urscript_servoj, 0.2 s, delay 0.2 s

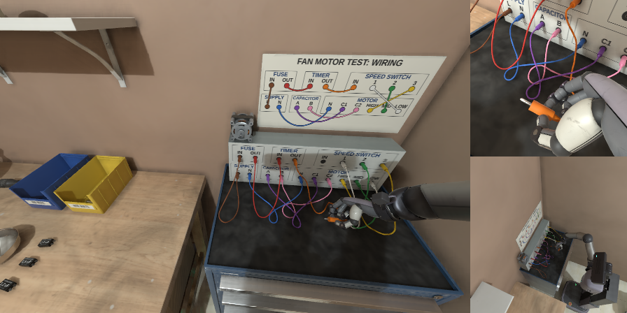R joints 153 22 -23 105 43 -51 -51, 443 -237 1078, -33 57 -75, 94 14 -30, 2, tips 14 28 90, 16 48 92, 5 37 53, -9 36 47. Torso joints 844. Base. Head 6 38. Camera 137 7 1529, 79 8 -61, 10 -100 0
servoj([2.6683, 0.3773, -0.4030, 1.8369, 0.7421, -0.8825, -0.8901])
rq_move(249)
set_thumb([0.014, 0.028, 0.090])
set_index([0.016, 0.048, 0.092])
set_middle([0.005, 0.037, 0.053])
set_ring([-0.009, 0.036, 0.047])
set_torso([0.844])
set_base([0.000, 0.000, 0.0000])
set_head([0.0993, 0.6613])

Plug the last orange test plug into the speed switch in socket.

servoj([2.6310, 0.4277, -0.4701, 1.7065, 0.8575, -1.0026, -0.6684])
rq_move(255)
set_thumb([0.015, 0.034, 0.087])
set_index([0.017, 0.040, 0.088])
set_head([0.0982, 0.6612])
